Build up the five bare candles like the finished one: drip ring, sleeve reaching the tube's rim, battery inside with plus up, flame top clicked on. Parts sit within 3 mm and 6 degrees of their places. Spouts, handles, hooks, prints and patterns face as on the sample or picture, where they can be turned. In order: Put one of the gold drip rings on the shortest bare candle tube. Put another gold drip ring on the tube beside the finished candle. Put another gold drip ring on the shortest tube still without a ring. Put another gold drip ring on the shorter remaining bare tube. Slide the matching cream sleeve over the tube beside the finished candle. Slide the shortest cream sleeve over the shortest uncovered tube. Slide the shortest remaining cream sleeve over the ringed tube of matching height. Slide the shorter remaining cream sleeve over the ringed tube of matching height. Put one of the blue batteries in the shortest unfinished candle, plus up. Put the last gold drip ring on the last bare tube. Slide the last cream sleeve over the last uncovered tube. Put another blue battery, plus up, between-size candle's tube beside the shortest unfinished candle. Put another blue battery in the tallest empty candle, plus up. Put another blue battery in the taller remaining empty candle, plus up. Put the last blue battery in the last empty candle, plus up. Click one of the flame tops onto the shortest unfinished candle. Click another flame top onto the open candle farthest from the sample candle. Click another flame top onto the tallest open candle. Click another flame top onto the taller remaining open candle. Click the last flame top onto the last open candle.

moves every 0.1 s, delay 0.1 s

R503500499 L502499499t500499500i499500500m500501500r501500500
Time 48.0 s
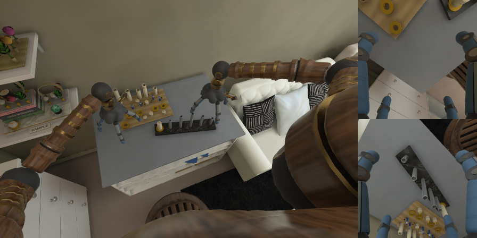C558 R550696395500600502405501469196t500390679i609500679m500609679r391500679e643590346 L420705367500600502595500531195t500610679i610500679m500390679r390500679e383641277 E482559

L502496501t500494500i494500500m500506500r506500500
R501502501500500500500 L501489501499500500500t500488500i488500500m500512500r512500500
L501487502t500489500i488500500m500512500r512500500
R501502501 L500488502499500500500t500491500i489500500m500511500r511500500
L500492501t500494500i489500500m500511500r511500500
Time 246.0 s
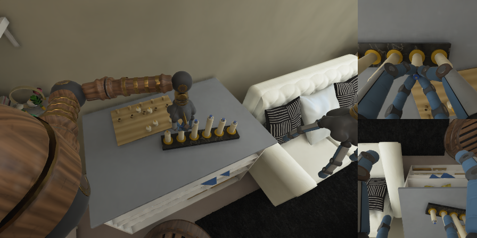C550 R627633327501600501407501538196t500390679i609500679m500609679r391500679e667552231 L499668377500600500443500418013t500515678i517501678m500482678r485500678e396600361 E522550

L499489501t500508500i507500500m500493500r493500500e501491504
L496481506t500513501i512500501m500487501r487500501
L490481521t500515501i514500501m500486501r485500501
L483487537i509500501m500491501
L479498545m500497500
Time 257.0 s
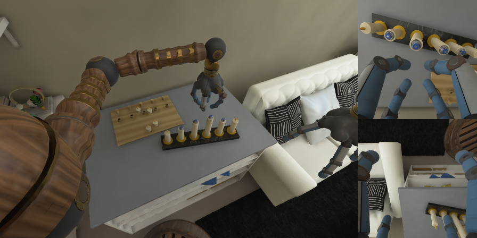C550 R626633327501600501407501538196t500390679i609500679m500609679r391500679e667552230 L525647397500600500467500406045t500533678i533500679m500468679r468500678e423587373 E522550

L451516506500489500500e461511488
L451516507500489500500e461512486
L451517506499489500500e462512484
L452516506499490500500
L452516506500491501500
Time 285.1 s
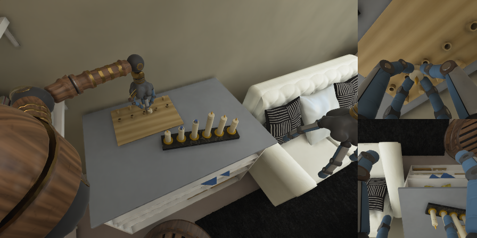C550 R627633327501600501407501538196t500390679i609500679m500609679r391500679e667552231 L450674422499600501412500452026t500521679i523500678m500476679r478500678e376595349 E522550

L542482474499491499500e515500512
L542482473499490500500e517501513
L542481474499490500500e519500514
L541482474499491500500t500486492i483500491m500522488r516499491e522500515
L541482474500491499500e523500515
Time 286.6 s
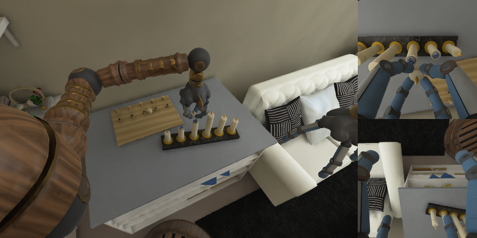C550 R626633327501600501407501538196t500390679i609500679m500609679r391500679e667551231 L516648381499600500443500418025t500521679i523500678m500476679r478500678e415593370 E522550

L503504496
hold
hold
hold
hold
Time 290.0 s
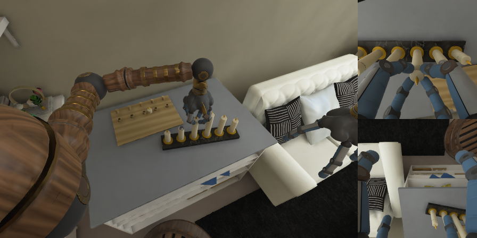C550 R627633327501600501407501538196t500390679i609500679m500609679r391500679e667552230 L518656380500600500442500418027t500522679i523500678m499476679r477501678e415597369 E522550

L499499499t500493496i491500496m500511495r509499496
L499500499t500501500i499500500m500501500r501500500
Li501500500m500499500r499500500
Lt500501500i502500500m500498500r499500500
Lt500502499i502500499m500498499r498500499
L499499500t500499499i499500499m500501499r501500499
L499491499t500506500i505500500m500495500r495500500
L498480499t500508500i508500501m500494500r492500501
L498467500m501494500r492499501
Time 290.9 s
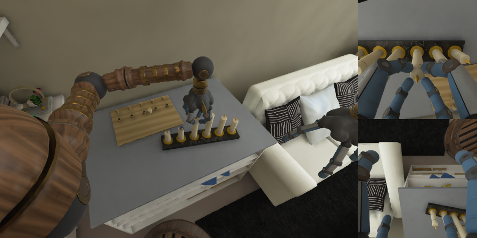C550 R626633327501600501407501538196t500390679i609500679m500609679r391500679e667552230 L518652380500600500442500418038t500528679i528500678m499471678r472501678e415595369 E522550

L496460502t500504500i504500501r496499501e502473507
L483469511e487462504
L470485521500499500500e474472497
L462502527499498500500e471493491
L461514528499497500500e471507488
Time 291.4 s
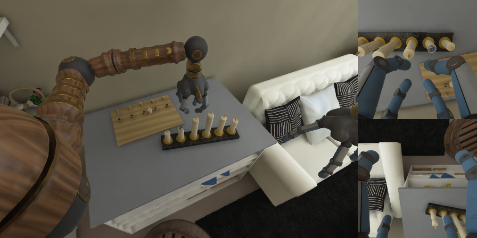C550 R626633327501600501407501538196t500390679i609500679m500609679r391500679e667552231 L507640388500600500443500418045t500532679i533500678m500468678r468500679e405583369 E522550

L462520527500497500500e475509488
L463521526501497500500
L464520526501496500500
L464521526500496500500
L464521526501497500500e483507489
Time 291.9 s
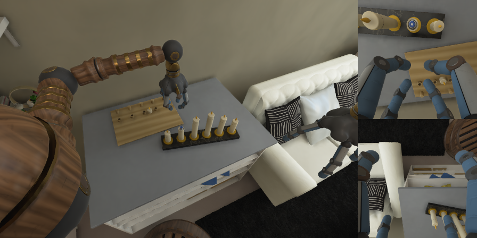C550 R627633327501600501407501538196t500390679i609500679m500609679r391500679e667552230 L489651402500600499449500414045t500532679i533500678m500468678r468500679e394588363 E522550

L464521526501497500500e485505490
L463521526501496501500e488507491
L464521526501496501500e491509492
L464521525500497500500e493509493
L464521525501497500500e494507494
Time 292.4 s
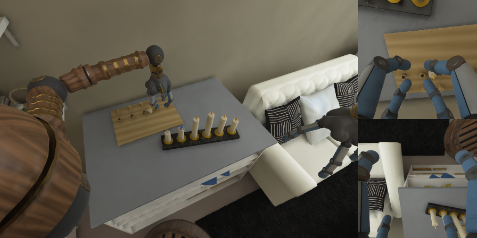C550 R627633327501600501407501538196t500390679i609500679m500609679r391500679e667552230 L467665419500600499455499411045t500532679i533500678m500468678r468500679e384593355 E522550

L465521525e497513494
L467522524501498500500e500516495
L472522520
L479520516
L488516509
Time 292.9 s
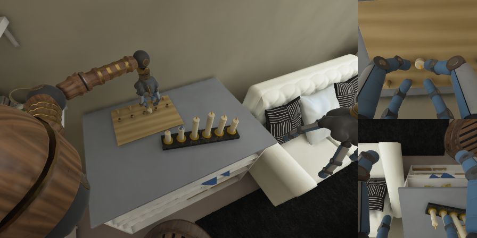C550 R627633327501600501407501538196t500390679i609500679m500609679r391500679e667552230 L450677432500600499457499410045t500532679i533500678m500468678r468500679e383599352 E522550

L494511503
L498505500
hold
hold
hold
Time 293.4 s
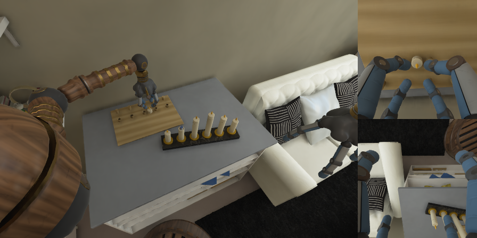C550 R627633327501600501407501538196t500390679i609500679m500609679r391500679e667552230 L449681433500600500457500410045t500532679i533500678m500468678r468500679e383601352 E522550

L500499499
hold
hold
L501499499
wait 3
L500508498
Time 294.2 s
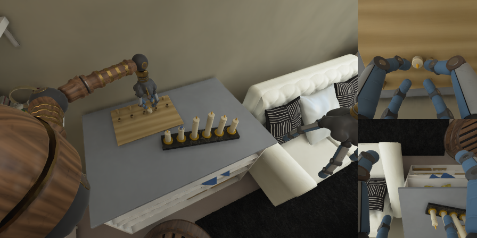C550 R627633327501600501407501538196t500390679i609500679m500609679r391500679e667552230 L449681433500600500457500410045t500532679i533500678m500468678r468500679e383601352 E522550

L500519498
L500525499e508511501
L499525500t500498500i498500500m500502500r503500500e508510501
L499519499t500495500i496500500m500504500r505500500e506509500
L500512498r505500500e505506501
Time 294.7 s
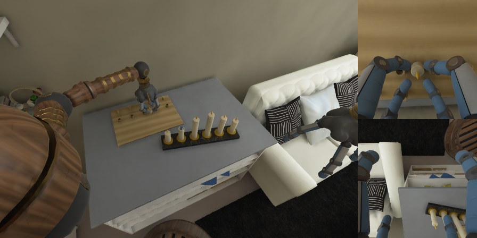C550 R627633327501600501407501538196t500390679i609500679m500609679r391500679e667552230 L449692433500600500457500410043t500531679i532500679m500468678r469500679e385605351 E522550

L499504499t500495500i496500500m500504500r505500500
L500500499t500495500i496500500m500504500r505500500
Li496500500m500504500r505500500
L500499499t500495500i495500500m500504500r506500500
Lt500495500i495500500m500504500r506500500
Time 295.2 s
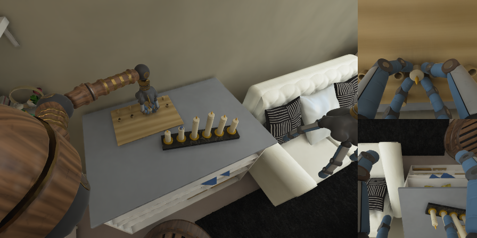C550 R627633327501600501407501538196t500390679i609500679m500609679r391500679e667552230 L449694433500600500457500410030t500524679i526500679m500474679r476500679e385607351 E522550

Lt500501500i498500500m499500500r501500499
Lt500496497i493500496m500507496r508500495
Lt500491494i486500492m500515492r515500491
L500498499t500486493i481500490m500519490r520500489
L500491499t500488494
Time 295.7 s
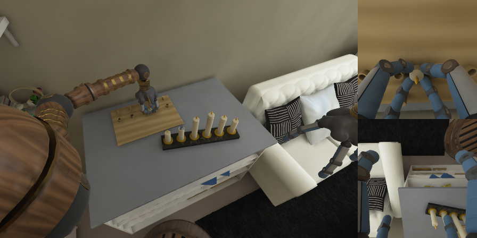C550 R627633327501600501407501538196t500390679i609500679m500609679r391500679e667552230 L449694433500600500457500410026t500522678i524500678m500476678r478500678e385607351 E522550

L500482498
L505473493t500490495i485500492m500515493r516500492
L512467485t500492496i488500494m500512494r513501493
L520467477500501500500i487500493r514501493e497487503
L526471471500502500500t500490495i485499492m499515493r516501492e499489504
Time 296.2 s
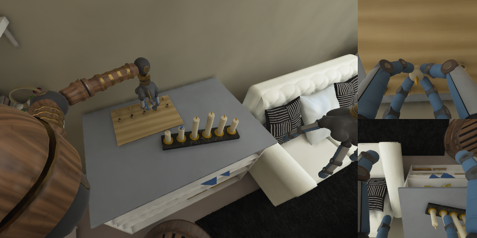C550 R627633327501600501407501538196t500390679i609500679m500609679r391500679e667552230 L453682428500600501457501410026t500522678i524500678m500476678r478500678e383603351 E522550

L529477467499503500500t500489494i483499491m499517491r518500490e502494504
L531481465499504500500t500488494r519500490e504497504
L531482465499504500500e506498505
L532483465499504500500e509499507
L532484464499504500500e510498508
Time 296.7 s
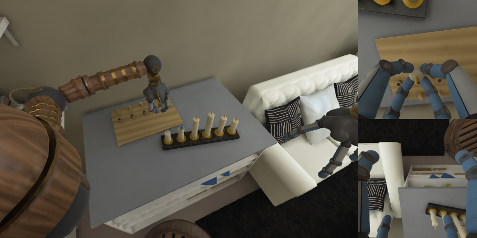C550 R627633327501600501407501538196t500390679i609500679m500609679r391500679e667552231 L469670410500600501452501413026t500521678i523500678m500476678r478500678e382599352 E522550

L532484464499504500500e512498509
L531484465499504500500i482500490m500518491e514498510
L531484465499504499500e516499511
L531485464499504499500e519499512
L531487465499503500500e522500513
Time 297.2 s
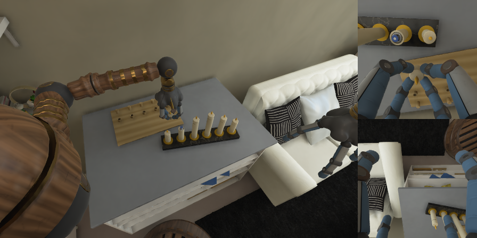C550 R627633327501600501407501538196t500390679i609500679m500609679r391500679e667551231 L487661391500600501445500417026t500521678i523500678m500476678r478500678e387598356 E522550

L527491469499502500500e521502511
L522496474e518502509
L515501483t500491495i485500492m500515492r516501492e512505505
L507505490t500493496i488500494m500512494r513501494e508506502
L502504496
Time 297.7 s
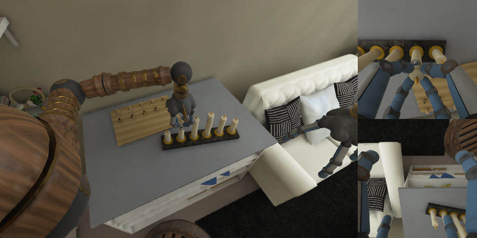C550 R627633327501600501407501538196t500390679i609500679m500609679r391500679e667552231 L499659377500600500443500418026t500522678i523500678m500476678r478500679e397599361 E522550

Lt500492496
hold
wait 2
L499500499
hold
hold
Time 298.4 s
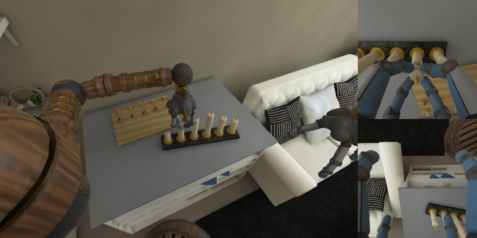C550 R627633327501600501407501538196t500390679i609500679m500609679r391500679e667552231 L500659377500600500443500418026t500522678i523500678m500476678r478500679e397599361 E522550

L498499500
hold
hold
L500504499
L500509499
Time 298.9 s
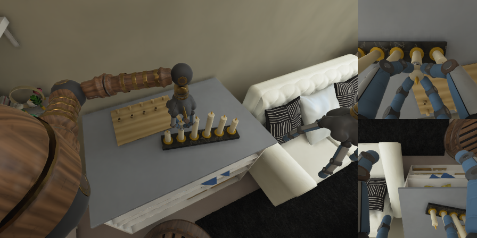C550 R627633327501600501407501538196t500390679i609500679m500609679r391500679e667552231 L499660377500600500443500418026t500522678i523500678m500476678r478500679e397599361 E522550

L500510499
L499509499
L499510499
L499512499
L499511498
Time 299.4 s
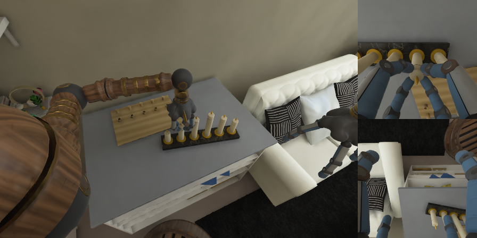C550 R627633327501600501407501538196t500390679i609500679m500609679r391500679e667552231 L500666377500600500443500418026t500522678i523500678m500477678r478500679e397603360 E522550

L499510498t500491496i487500494r514500493
L499511498t500490495i486500493m500515493r517500491
L499511498500501500500t500489494i484500492m500516492r518500490
Lt500489494i483500491m500517491r519500490
L499509498
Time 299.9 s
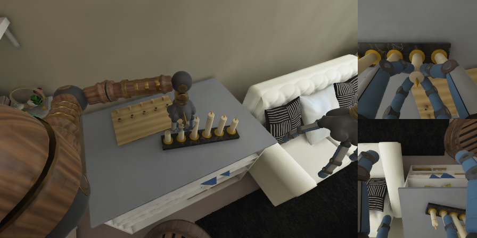C550 R627633327501600501407501538196t500390679i609500679m500609679r391500679e667552231 L500667377500600500442500418025t500521677i523500677m500477677r479500678e397604360 E522550

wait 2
L499504499
L499500499
L499498499
L499497499
hold
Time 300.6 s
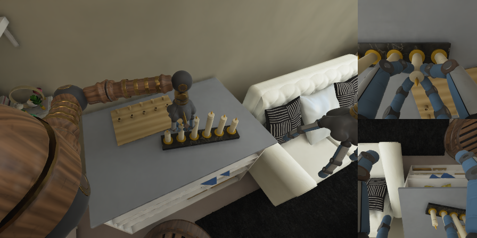C550 R627633327501600501407501538196t500390679i609500679m500609679r391500679e667552231 L500667377500600500442500418025t500521678i523500678m500477677r478500678e397604359 E522550

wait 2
L499499499t500494497i491500496m500509496r510500495
L499500499t500501500i499500500m500501500r501500500e502497502
Li501500500m500499500r499500500
Lt500502500i501500500m500499500r498500500
Li502500499m500498499r498500499
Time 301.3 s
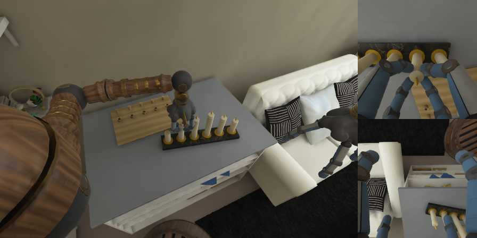C550 R627633327501600501407501538196t500390679i609500679m500609679r391500679e667551231 L500667377500600500442500418028t500523678i524500678m500475678r477500679e397603360 E522550

L499499499t500499499i499500499m500501499r501500499
L499489499t500505500i505500500m500495500r494500500
L499477499t500512501i511500501m500488501r488500501
L499463498t500517501i518500501m500482501r482500501
L500453496t500516501i516500501m500484501r484500501e503477509
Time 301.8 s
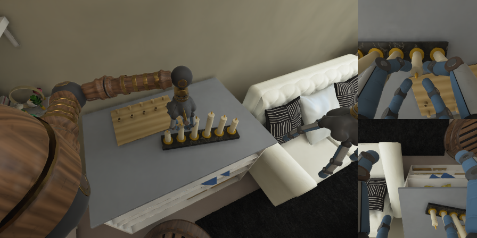C550 R627633327501600501407501538196t500390679i609500679m500609679r391500679e667551231 L500657377500600500442500418050t500535679i535500678m500465678r466500679e397599361 E522550

L499449490t500510500m500491500r489500500e504472510
L499450483m500496500e502470509
L498456473e499459508
L498463464e499458507
L498475461e498462504
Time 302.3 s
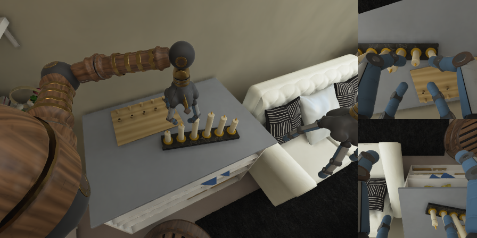C550 R627633327501600501407501538196t500390679i609500679m500609679r391500679e667552231 L499632365500600501442501418070t500544679i545500679m500455678r455500679e396579365 E522550

L498486463e501472503
L498493471e503487502
L498498481e503499501
L499499491e500499500
Re500502503 Le501501500
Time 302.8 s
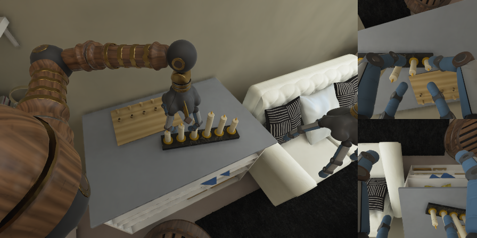C550 R627633327501600501407501538196t500390679i609500679m500609679r391500679e667552231 L499628352500600501442500418070t500545679i545500679m500455678r455500679e396571366 E522550

hold
hold
hold
hold
hold
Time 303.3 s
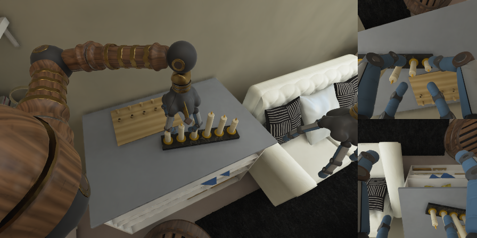C550 R627633327501600501407501538196t500390679i609500679m500609679r391500679e667552231 L499628352500600500442500418070t500545679i545500679m500455678r455500679e396571366 E522550

L499500499
hold
hold
hold
hold
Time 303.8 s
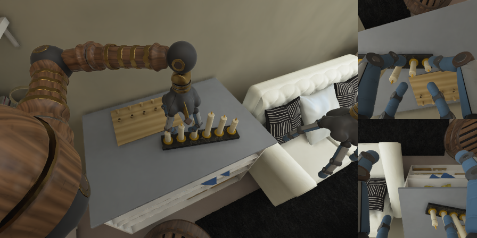C550 R627633327501600501407501538196t500390679i609500679m500609679r391500679e667552231 L499628352500600500442500418070t500545679i545500679m500455678r455500679e396571366 E522550

done
